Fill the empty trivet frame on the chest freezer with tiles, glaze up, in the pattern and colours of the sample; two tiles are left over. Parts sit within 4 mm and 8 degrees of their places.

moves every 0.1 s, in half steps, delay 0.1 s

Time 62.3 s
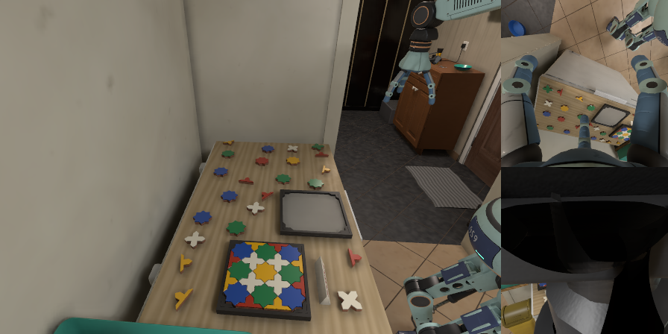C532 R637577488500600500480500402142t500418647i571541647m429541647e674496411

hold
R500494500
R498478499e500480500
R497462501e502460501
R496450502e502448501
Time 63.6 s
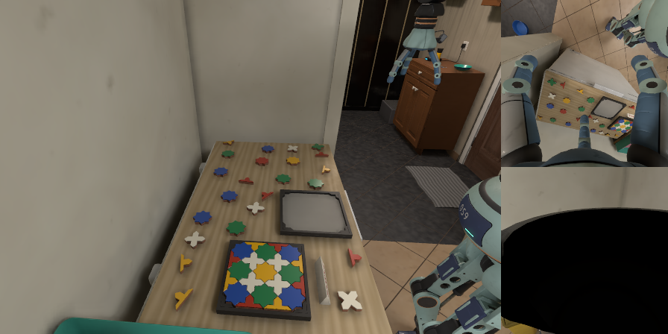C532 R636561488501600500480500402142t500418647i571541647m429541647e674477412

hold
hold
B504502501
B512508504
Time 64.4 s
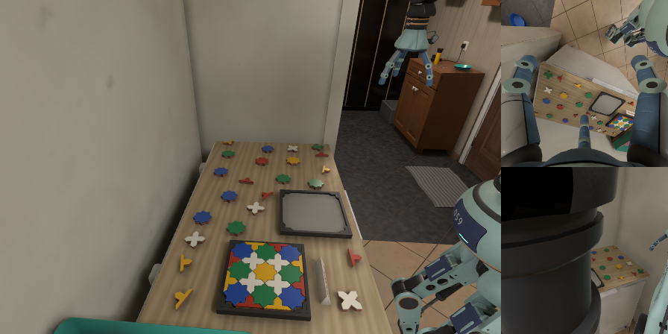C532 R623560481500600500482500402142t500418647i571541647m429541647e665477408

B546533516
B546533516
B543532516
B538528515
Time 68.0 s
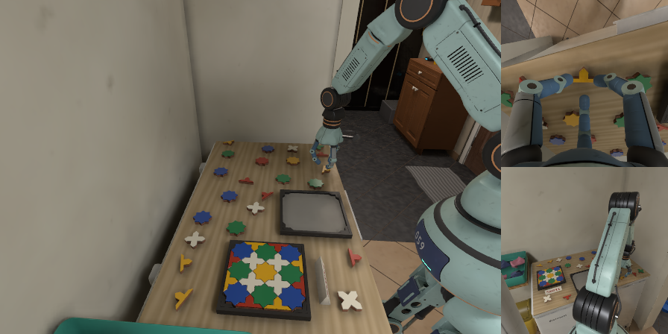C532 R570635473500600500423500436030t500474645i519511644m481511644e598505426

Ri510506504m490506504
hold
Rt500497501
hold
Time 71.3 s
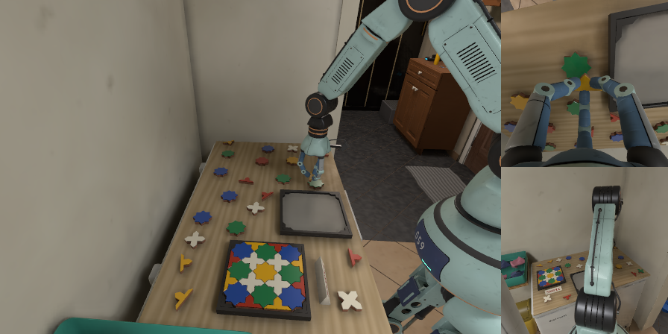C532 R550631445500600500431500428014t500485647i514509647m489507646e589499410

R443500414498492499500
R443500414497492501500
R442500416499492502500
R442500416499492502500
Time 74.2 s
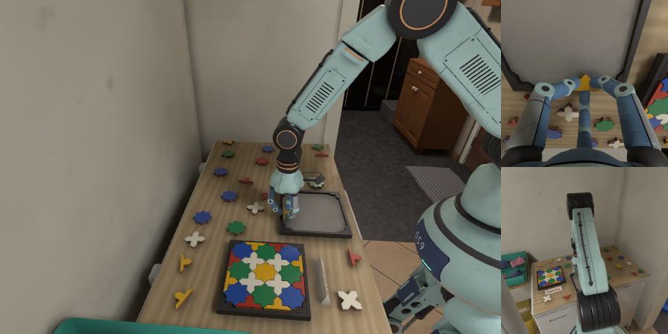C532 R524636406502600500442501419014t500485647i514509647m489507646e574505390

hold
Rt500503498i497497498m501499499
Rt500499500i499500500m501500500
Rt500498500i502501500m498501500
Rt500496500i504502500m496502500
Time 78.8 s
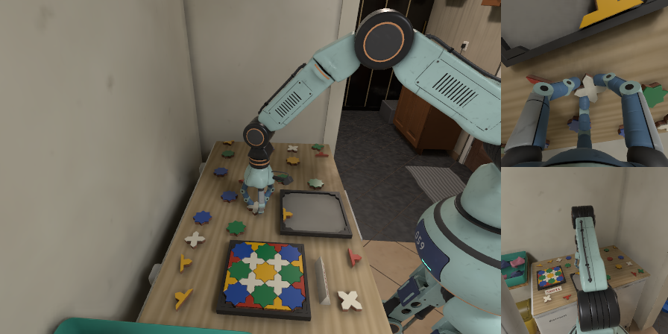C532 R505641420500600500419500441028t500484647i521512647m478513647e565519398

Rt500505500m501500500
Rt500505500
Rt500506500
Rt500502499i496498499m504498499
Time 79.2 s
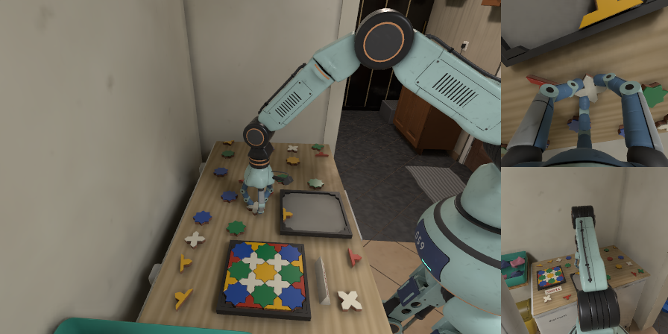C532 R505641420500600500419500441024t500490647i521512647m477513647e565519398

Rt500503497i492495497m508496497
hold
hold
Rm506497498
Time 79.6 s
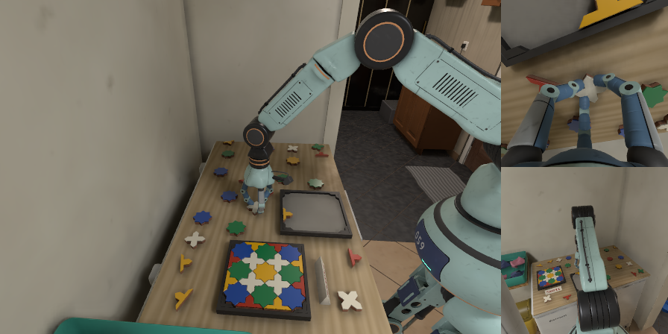C532 R505641420500600500419500441022t500491646i521512647m479512647e565519398

R500496500i493497497
R500484500
R505468499
R530460492
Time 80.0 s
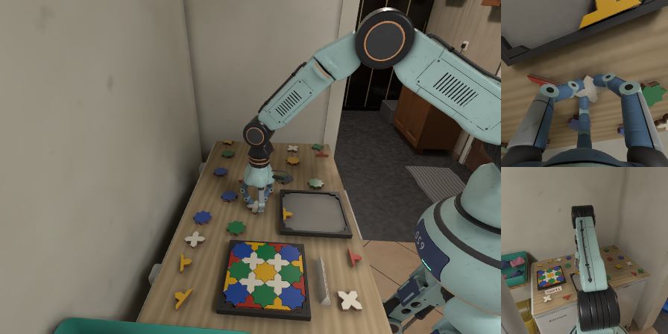C532 R505640420500600500419500441022t500491646i520511647m478512647e565519398

R556460486500498500500
R574472480
R583488476500496500500
R586498476
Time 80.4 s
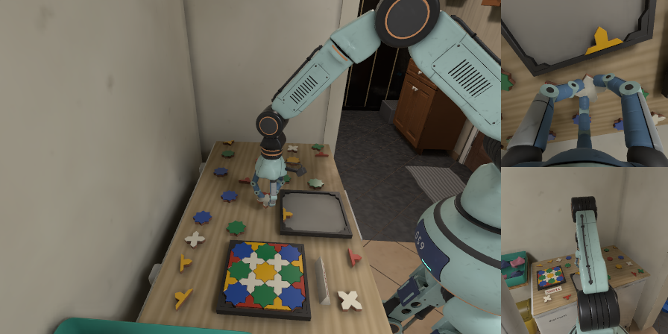C532 R515632417499600500420499441022t500491646i520512647m478512647e573508395

R586498476499498497500
R585498477499496497500
R585500477
R585500477500498500500
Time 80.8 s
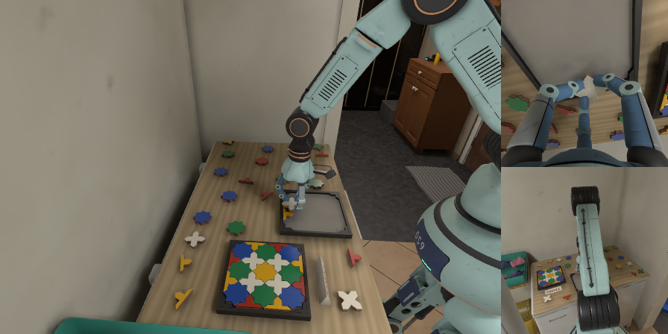C532 R534632411500600500421500438022t500491646i520512647m478512647e581499393

R583502476500498500500
R571506481498498499500m507498498
R552510486499498497500
R527510493
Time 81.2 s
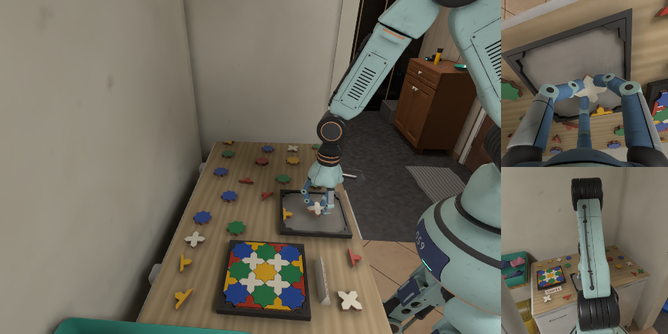C532 R552632406499600499422499437022t500491646i520512647m478512647e589493391

R509510496
R500508500
hold
R500500500
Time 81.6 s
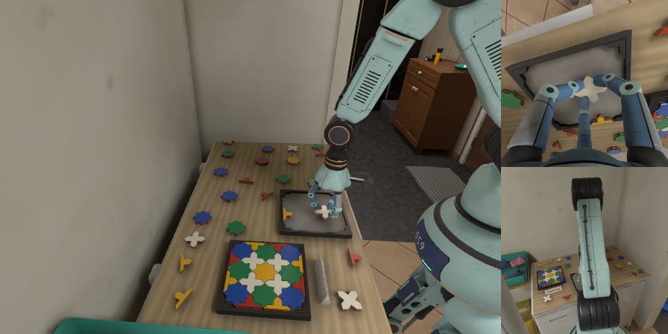C532 R555634405500600500423500437022t500491646i520512647m479512647e588493391

hold
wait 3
R500500500498500503500
R499504497496500507500
R499506497
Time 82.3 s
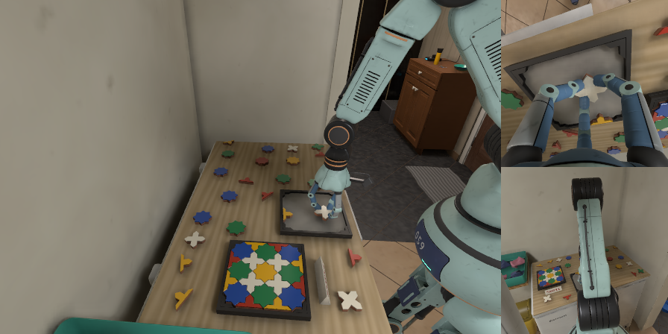C532 R555634405499600499423499437022t500491646i520512647m479512647e588493391

R501508498497500501500
R500508500
R500508500499500502500
R500508500
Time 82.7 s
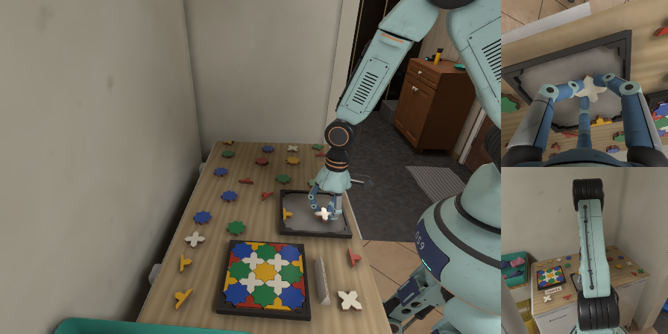C532 R555636405497600497423496437022t500491646i520512647m479512647e588494392

R500508500
R500506500
hold
hold
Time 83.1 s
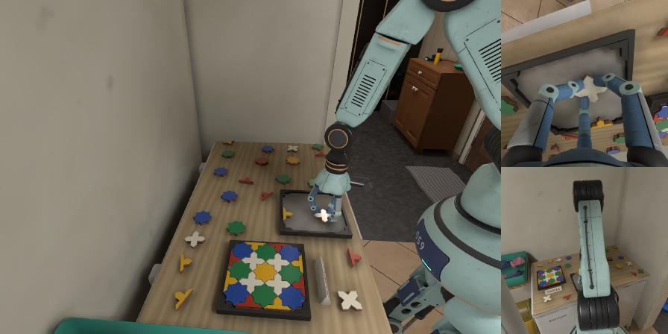C532 R555638405497600497423495437022t500491646i520512647m479512647e586495393

hold
Rt500501500i497498499m504499499
Rt500501500i499500500m501500500
Rt500498500i502501500m498501500
Rt500496500i503502500m496502500
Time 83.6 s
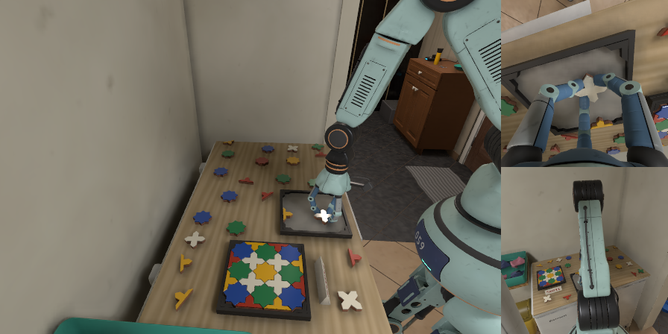C532 R555638405497600497423495437023t500491647i521512647m478512647e586495393

Rt500482500i509505500m491505500
Rt500483500
Ri503502500m498502500
Ri497498500m504498500
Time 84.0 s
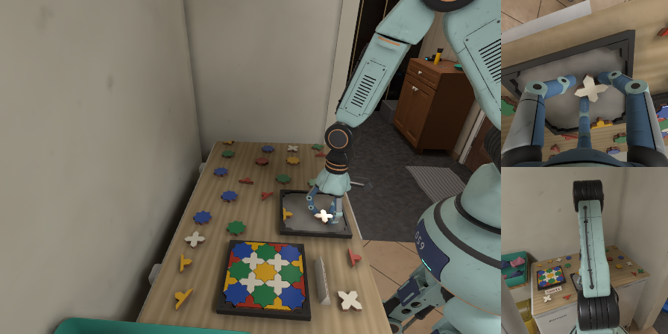C532 R555638405497600497423495437046t500474646i529516647m470517647e586495393

Ri495498499
hold
hold
R499486497500502500500t500499500i501500500
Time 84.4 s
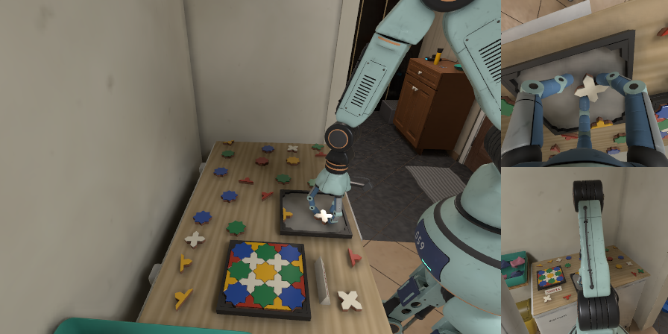C532 R555638405497600497423495437041t500472646i525515646m475514647e586495393

R501472491501510498500i501500500
R507476476501530498500
R509486464499552497500
R508492458499562497500
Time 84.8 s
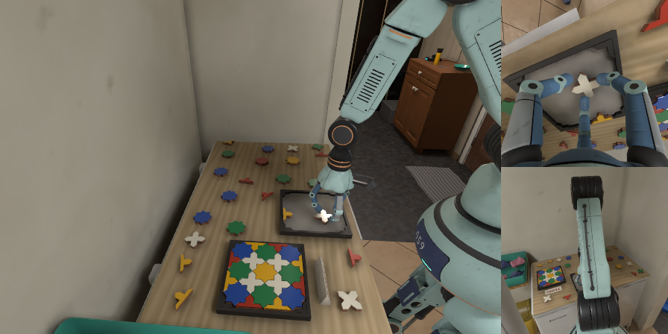C532 R556633401497600498414496450042t500471646i525514646m475514647e590492390

R508494458499564497500
R509498457499566497500
R509498457497566498500
R508498458498564499500
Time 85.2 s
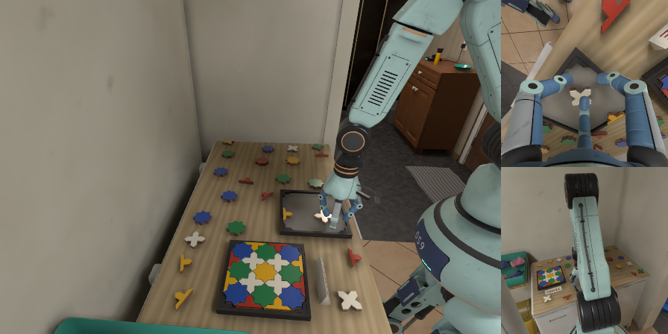C532 R558632392498600499400498496042t500471646i525515646m475514647e591490384

R510500459499566497500
R511502458499566497500
R508500458499564497500
R509500457499564497500
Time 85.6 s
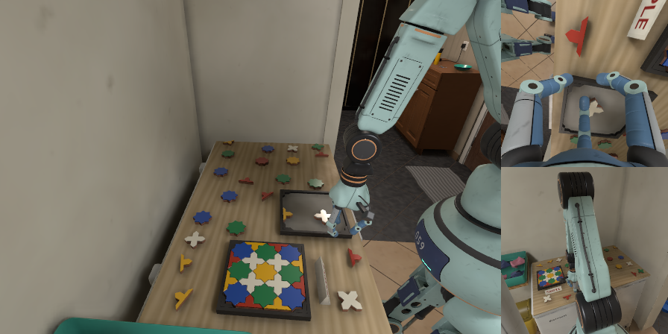C532 R560632383499600499410500544042t500471646i525515646m475514647e591489379

R509502457498564499500
R509504457500566500500
R510506459501562498500
R508512463501548498500
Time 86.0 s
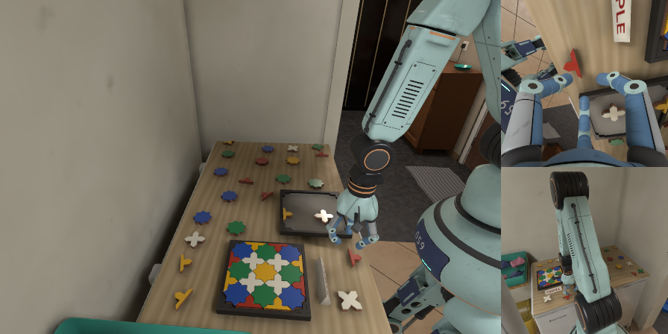C532 R561633374500600500440500580042t500471646i525515646m475514647e591489374

R506518469500532500500
R506518482498516499500
R503512495498506499500
R500506500
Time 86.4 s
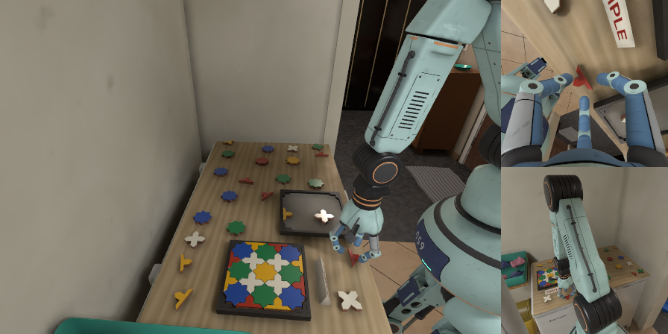C532 R563636368501600500458500591042t500471646i525515646m475514647e588491370

hold
hold
hold
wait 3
R501510498t500504500i496498500m505497499
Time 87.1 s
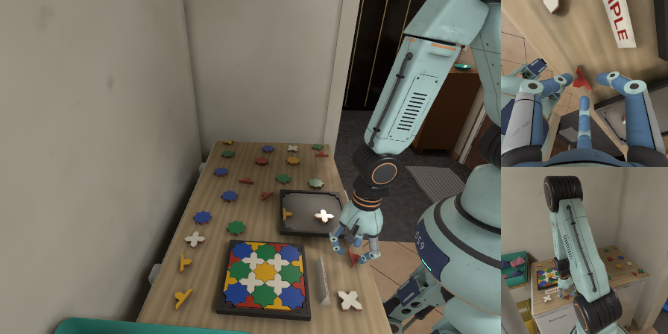C532 R563637368501600500458501591042t500471646i525515646m475514647e587491370

R502518497501500503500
R502520497t500504500i496498500m505497500
R501516498t500504500i496498500m504498500
R500510500t500504500i496498500m504498500
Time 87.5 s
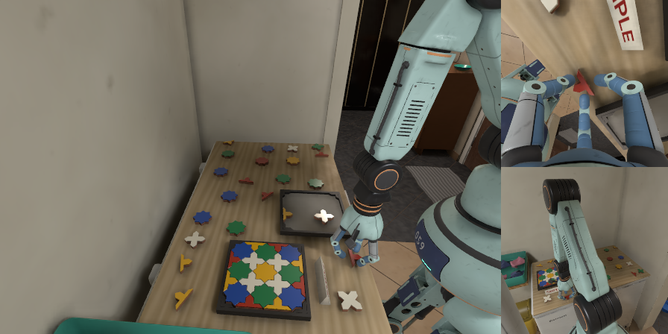C532 R563640368500600500458500591032t500476646i522512646m480511647e585493370

Rt500504500i496498500m504498500
Rt500504500i496498500m504498500
Rt500504500i496498500m504498500
Rt500504500i496498500m504497500
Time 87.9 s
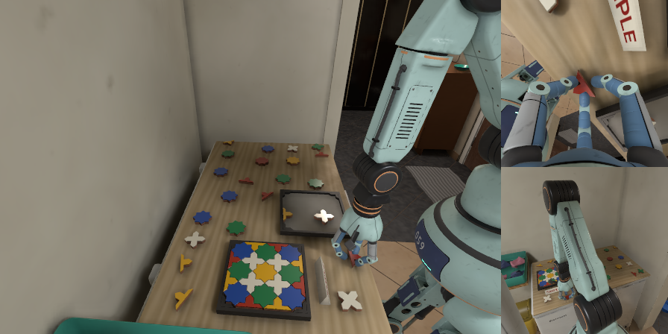C532 R563641368499600500458500591022t500481646i517510646m484509647e583494370

Rt500505500i496497500m504497500
Rt500499500i496497500m500500499
Ri496497500
Ri496498500
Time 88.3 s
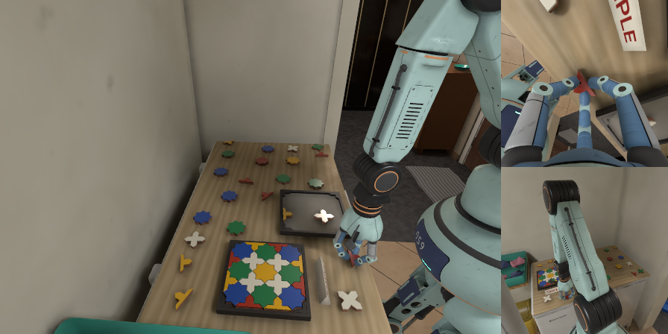C532 R563641368499600500458500591017t500482647i513507647m486509647e584494370

Rt500502499i499500499m501499499
Rt500505498i496498497m506497498
hold
R500496500500502500500i495497498m505497498
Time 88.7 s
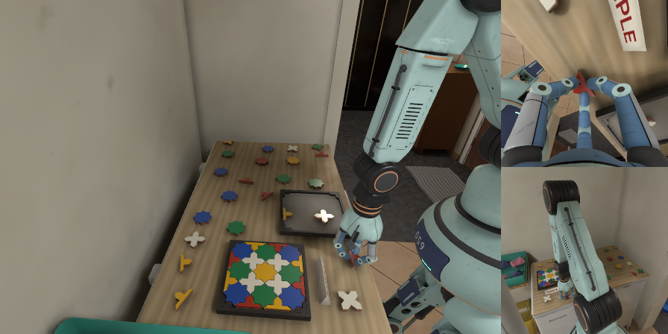C532 R563641368499600500458500591015t500482646i511506646m486508646e583494370

R500482500500504500500
R499468506500510500500
R496460530500530500500t500504499m505497498
R493460561500552500500
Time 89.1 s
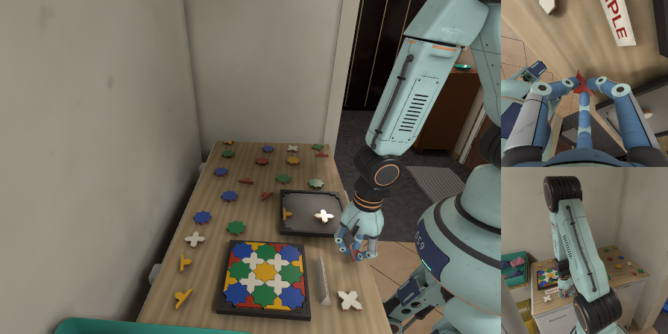C532 R563636369499600500465500594015t500482646i511506646m486508646e587491370

R489472579500564500500
R489488588501566498500
R489498591501564498500
R487502591500564500500
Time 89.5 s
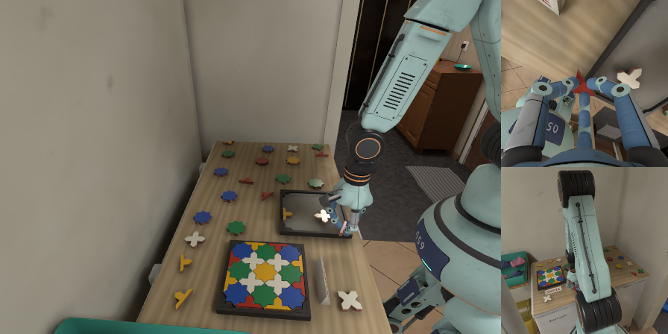C532 R561631386500600500511500599015t500483647i511506646m486508646e593488379

R488502592500564500500
R488500592503564499500
R488500592503564499500
R487500591503564499500
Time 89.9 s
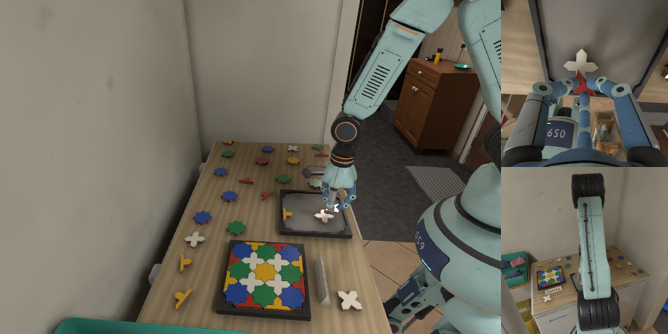C532 R558631407500600500557500582015t500483647i511506646m486508646e592490390

R488502590503564499500
R489504588502560501500
R491506576502548501500
R494508554503532499500
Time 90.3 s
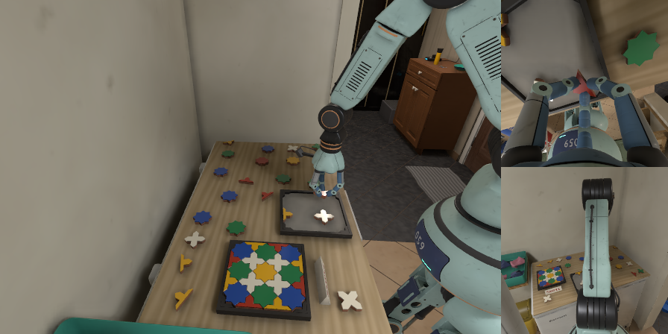C532 R556632426500600500588500548015t500483647i511506646m486508646e591494400

R496512528503516499500
R498512508
hold
hold
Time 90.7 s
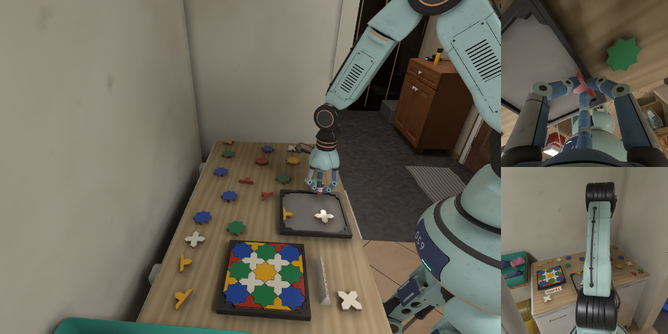C532 R555634431501600501592499538015t500483647i511506646m486508646e590496404

hold
R500500500
Ri495498498m506496497
hold
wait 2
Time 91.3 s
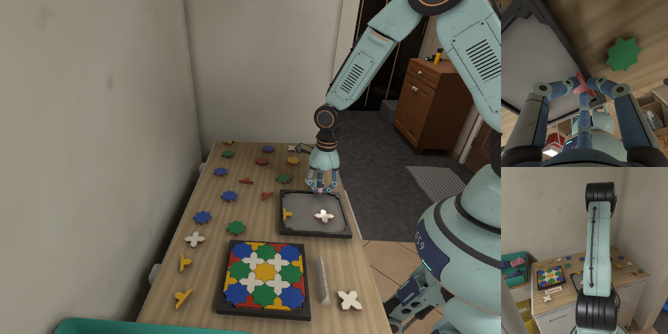C532 R555634431500600501592499538015t500483647i511506646m486508646e589497404

R501504498499498502500
R501506498
R500508500
R500508500
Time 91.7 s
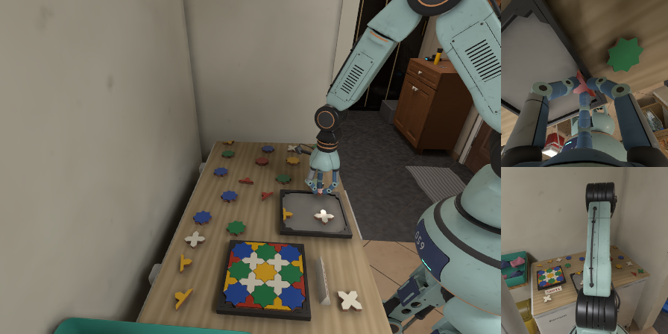C532 R555635431500600501592500539015t500483647i511506647m486508646e589497404

R500508500
hold
R500502500
hold
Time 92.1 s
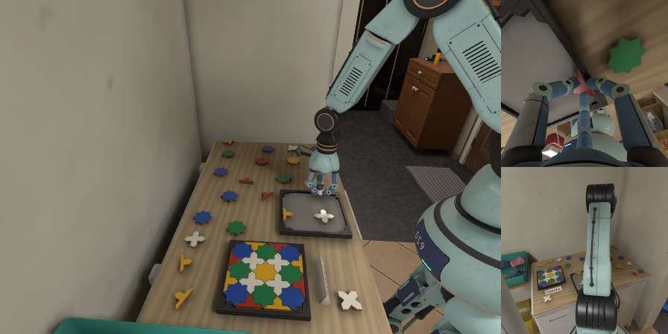C532 R555636431500600501592500539015t500483647i511506647m486508646e588498405

hold
Rt500502499i498499499m503498499
Rt500501500i499500500m501500500
Rt500498500i502501500m498501500
Rt500496500i504502500m496502500
Rt500495500i504503500
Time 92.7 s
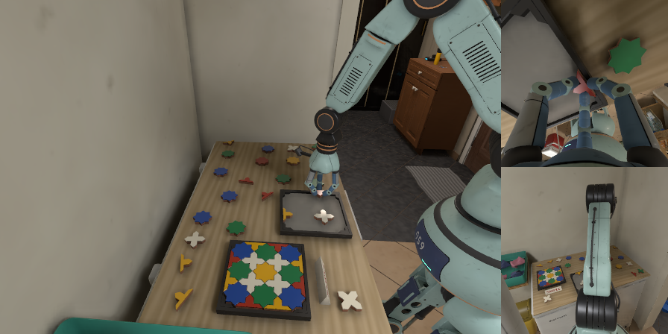C532 R555636431500600501592500539017t500481647i512507647m485509647e588498405

Rt500497500
Rt500499500i502501500
Rt500501500i504502500
hold
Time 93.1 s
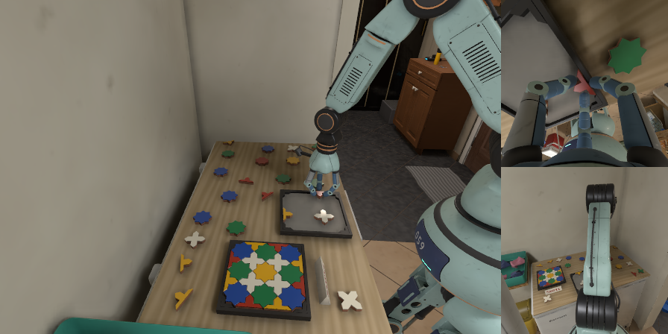C532 R555636431500600501592500539025t500478647i515509646m482510647e588498405

hold
R500492500t500493500i508504500m493504500
R497484501i507504500
R484482500500494500500
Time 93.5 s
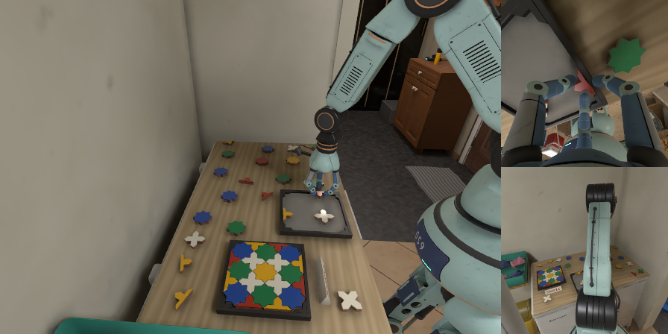C532 R555635431500600500592500539034t500475647i521512646m479512647e589497405

R469484501500482500500
R458490501500462500500
R454496504500444500500
R452500503500434500500
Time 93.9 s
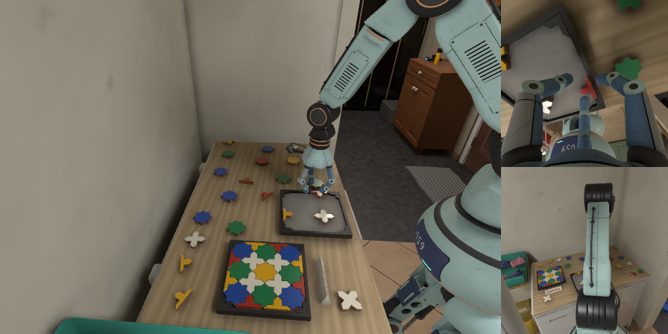C532 R548632431500600500582500557042t500471647i525514647m475514647e588497403

R455500502500434500500
R455500502500434500500
R455500502500432500500
R453500501500432500500
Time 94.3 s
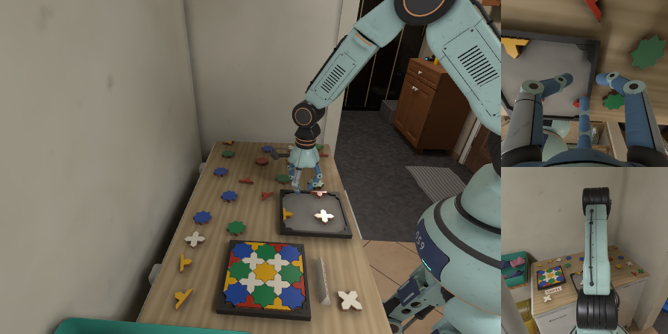C532 R538632432500600500544500590042t500471647i525514647m475514647e584501403

R454500504500434500500
R454502504500434500500
R455500502500432500500
R455500502500434500500
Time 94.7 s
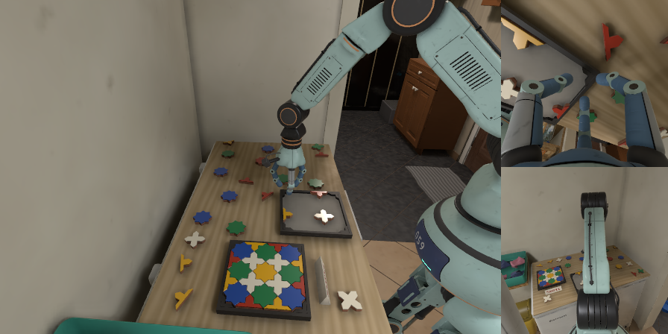C532 R528633433500600500494500600042t500471647i525514647m475514647e579505404

R454502504500434500500
R452504503500432500500
R453506501499436502500
R458510501499450502500
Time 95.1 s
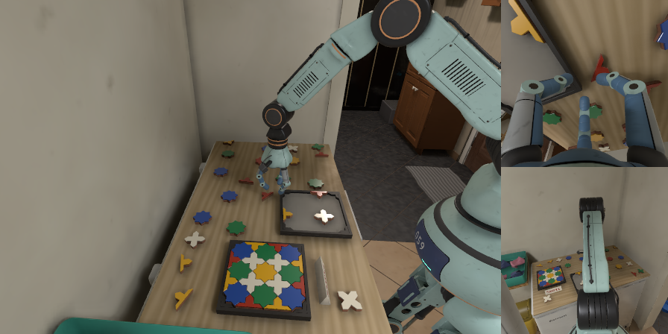C532 R518633433501600500446500584042t500471647i525514647m475514647e574510404

R466516503500466500500
R480516502500484500500
R493512500
R500508500
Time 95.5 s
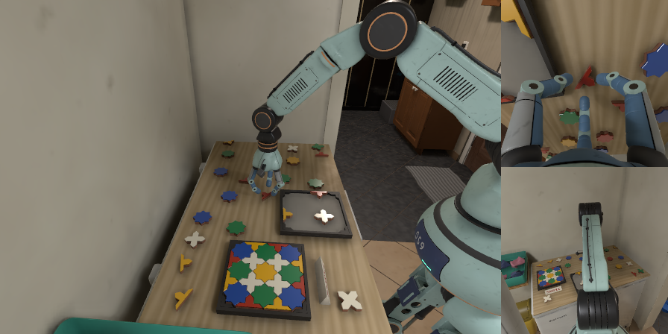C532 R512636434501600500430501571042t500471647i525514647m475514647e570516405

hold
R500500500
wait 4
R501508498502498501500t500506500i496498500m505497500
R501518498
